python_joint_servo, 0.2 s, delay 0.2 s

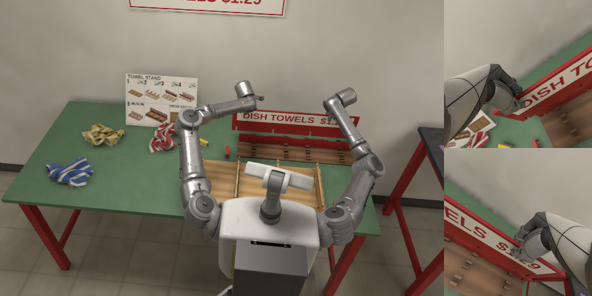R joints 69 45 -36 72 51 -81 29, 841 -326 237, 1 0 -100, 100 0 1, 3, tips 17 39 135, 25 58 135, 7 59 136, -11 58 132. L joints 99 41 -90 76 74 -61 64, 839 104 238, 1 0 -100, -100 0 -1, 3, tips 17 -39 134, 25 -58 135, 6 -59 135, -12 -58 132. Torso joints 648. Base. Camera -608 98 1363, 71 6 -70, 10 -99 1
right.servo_j([1.203, 0.791, -0.625, 1.258, 0.896, -1.413, 0.510])
right.gripper.move(0.003)
right.move_thumb(0.017, 0.039, 0.135)
right.move_index(0.025, 0.058, 0.135)
right.move_middle(0.007, 0.059, 0.136)
right.move_ring(-0.011, 0.058, 0.132)
left.servo_j([1.724, 0.712, -1.577, 1.326, 1.287, -1.056, 1.113])
left.gripper.move(0.003)
left.move_thumb(0.017, -0.039, 0.134)
left.move_index(0.025, -0.058, 0.135)
left.move_middle(0.006, -0.059, 0.135)
left.move_ring(-0.012, -0.058, 0.132)
torso.move(0.648)
base.move(0.000, 0.000, 0.000)

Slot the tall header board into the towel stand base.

right.servo_j([1.116, 0.813, -0.599, 1.565, 0.864, -1.552, 0.705])
right.gripper.move(0.000)
right.move_thumb(0.018, 0.059, 0.128)
right.move_index(0.024, 0.051, 0.133)
right.move_middle(0.006, 0.052, 0.133)
right.move_ring(-0.011, 0.052, 0.129)
left.servo_j([1.712, 0.923, -1.585, 1.634, 1.232, -1.075, 1.219])
left.gripper.move(0.000)
left.move_thumb(0.018, -0.058, 0.127)
left.move_index(0.023, -0.046, 0.131)
left.move_middle(0.006, -0.055, 0.134)
left.move_ring(-0.012, -0.055, 0.130)
torso.move(0.650)
